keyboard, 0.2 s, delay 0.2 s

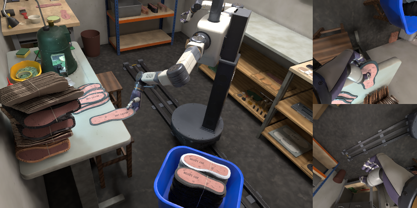R 290 821 2208, -72 31 62, 24 95 -20, 21, tips 15 29 124, 21 64 125, 3 65 125, -12 65 122, -28 67 109. L -103 955 1039, -52 6 -85, -15 -99 2, 24, tips 15 -26 124, 21 -63 125, 4 -66 125, -12 -63 122, -28 -66 109. Base. Camera 1706, 4 65 76, 100 -6 0

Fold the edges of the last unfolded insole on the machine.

L> x11 thumb 0 -2 0 index 0 3 0 middle 0 3 0 ring 0 4 0 little 0 4 0
